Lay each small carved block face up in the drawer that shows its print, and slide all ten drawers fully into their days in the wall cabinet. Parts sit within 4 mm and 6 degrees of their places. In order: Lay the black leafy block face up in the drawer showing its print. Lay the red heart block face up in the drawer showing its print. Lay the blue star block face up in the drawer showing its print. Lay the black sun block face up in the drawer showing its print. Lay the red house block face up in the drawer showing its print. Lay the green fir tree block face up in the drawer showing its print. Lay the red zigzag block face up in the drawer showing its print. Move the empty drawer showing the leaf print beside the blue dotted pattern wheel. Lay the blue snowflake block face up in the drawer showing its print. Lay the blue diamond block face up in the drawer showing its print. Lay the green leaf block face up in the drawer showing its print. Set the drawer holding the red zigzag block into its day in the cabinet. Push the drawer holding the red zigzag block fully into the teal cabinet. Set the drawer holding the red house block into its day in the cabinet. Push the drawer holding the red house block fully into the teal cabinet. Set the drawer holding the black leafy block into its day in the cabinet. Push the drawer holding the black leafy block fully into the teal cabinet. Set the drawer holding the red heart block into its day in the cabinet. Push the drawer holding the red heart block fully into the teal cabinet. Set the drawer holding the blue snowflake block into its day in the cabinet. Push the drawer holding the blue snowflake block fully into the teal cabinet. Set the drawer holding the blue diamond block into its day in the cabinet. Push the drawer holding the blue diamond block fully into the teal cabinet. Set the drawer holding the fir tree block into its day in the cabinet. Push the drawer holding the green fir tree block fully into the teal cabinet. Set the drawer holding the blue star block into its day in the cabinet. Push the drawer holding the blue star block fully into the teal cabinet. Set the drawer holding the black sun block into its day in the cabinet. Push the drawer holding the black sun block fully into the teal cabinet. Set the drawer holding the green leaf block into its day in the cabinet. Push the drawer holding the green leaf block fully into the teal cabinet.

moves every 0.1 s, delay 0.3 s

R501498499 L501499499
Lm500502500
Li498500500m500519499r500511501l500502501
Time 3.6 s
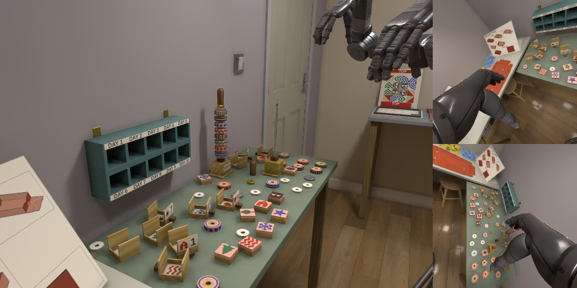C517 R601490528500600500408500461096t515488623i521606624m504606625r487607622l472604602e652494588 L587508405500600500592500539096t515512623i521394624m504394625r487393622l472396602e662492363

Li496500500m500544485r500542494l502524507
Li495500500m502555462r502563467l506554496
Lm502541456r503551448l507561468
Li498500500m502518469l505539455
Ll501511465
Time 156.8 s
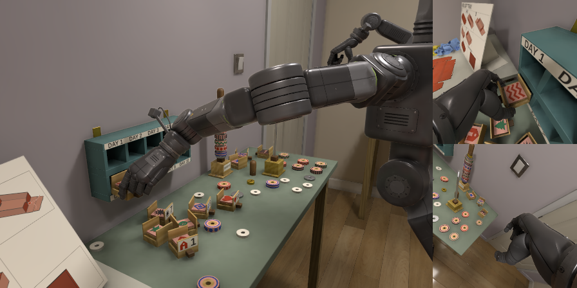C517 R633520599500600500406500535035t515513624i515581626m506543574r490540566l478539559e724505574 L445583434457586527552499585035t515488625i515421625m506455562r490457556l478458551e526515387

Re499502502 L495496503497500496500e494498508
Re499501501 L495496504498500497500e495497508
Re500500501 L495497504499500498500e495497508
L495498504
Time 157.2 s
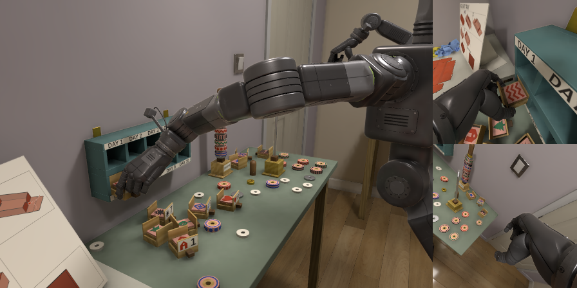C517 R633520599500600500406500535035t515513624i515581626m506543574r490540566l478539559e723506574 L443583435461589524552500585035t516488625i515421625m506455562r490457556l478458551e524513390

L495498504500500499500
L495498504499499499500
L495497504
L495498504499500499500
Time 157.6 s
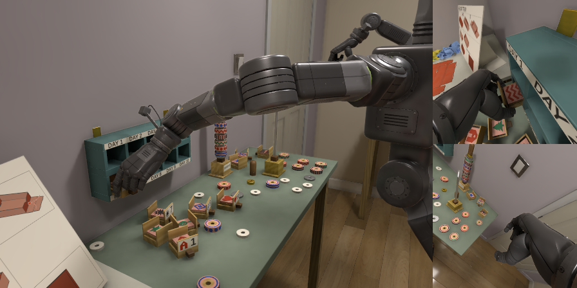C517 R633520599500600500406500535035t515513624i515581626m506543574r490540566l478539559e723506574 L441583436463590523552499585035t516488625i515421625m506455562r490457556l478458551e522512393

Re500500501 L495498503e497501505
hold
hold
L500499500500500500500
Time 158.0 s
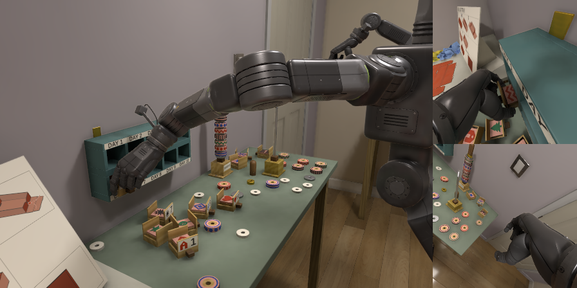C517 R633520599500600500406500535035t515513624i515581626m506543574r490540566l478539559e723506574 L438582438464591522552499586035t516488625i515421625m506455562r490457556l478458551e520511397

hold
L501498501
Lt501485498i501515498
Lt500497500i500503500
L500499500t500501500i500499500
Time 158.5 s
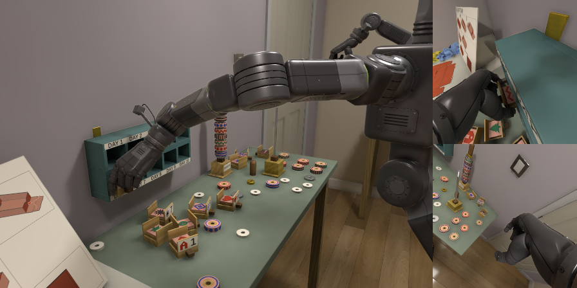C517 R633520599500600500406500535035t515513624i515581626m506543574r490540566l478539559e723506575 L438582438465591522552499586035t516488625i515421625m506455562r490457556l478458551e520511397

Lt500501500i500499500
Lt500502500i500498500
Lt500502500i500498500
Lt500505500i500493500m500501503r500502502l500501502
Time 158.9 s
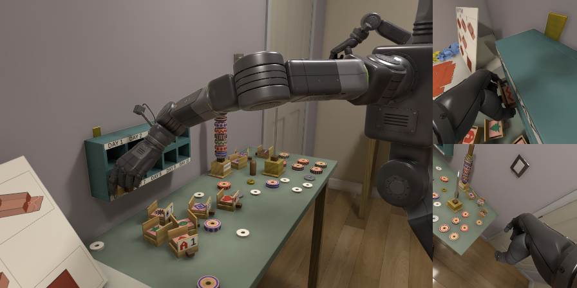C517 R633520599500600500406500535035t515513624i515581626m506543574r490540566l478539559e723506575 L438582438465591522552499586038t515490625i515419625m506455562r490457556l478458551e520511397

Lt500503500i500495500m500502507r500501504l500501503
Lm500501508r500503505l501503504
Lm500501507r500501506l501502505
L504499498m500500505r500500504l500500503
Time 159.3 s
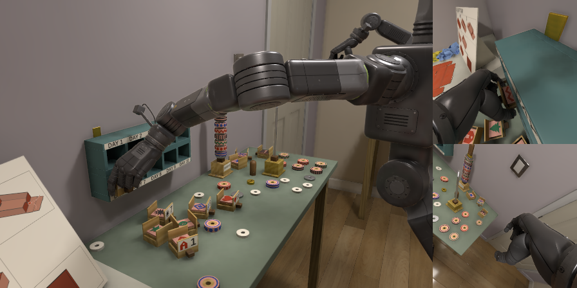C517 R633520599500600500406500535035t515513624i515581626m506543574r490540566l478539559e723506575 L438582438465591522552499586043t515493625i515414625m506456564r490458557l478459552e520511397

L513499494500501500500r500500504l500500503
L522499491500503500500r500500502
L529498493500506500500r500500502
L531498499500508500500m500500501r500500501l501500502
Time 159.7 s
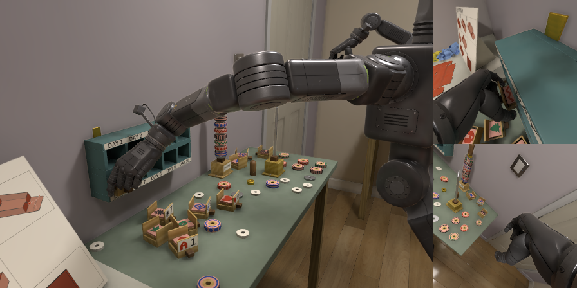C517 R633520599500600500406500535035t515513624i515581626m506543574r490540566l478539559e723506575 L439582437465591522552500585044t515494625i515413625m506457573r490459563l478461557e521512394

L528499510500509500500
L520500516500508500500l500500501
L507500516
L496499513
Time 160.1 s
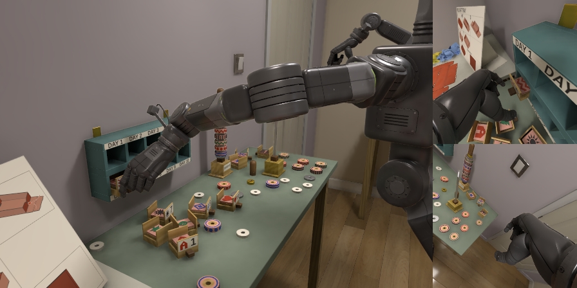C517 R633520599500600500406500535035t515513624i515581626m506543574r490540566l478539559e723506575 L450582435467591525559500581044t515494625i515413625m506457574r490460566l479461559e528517384

L487499512
L484500510
L485499509
L489499507
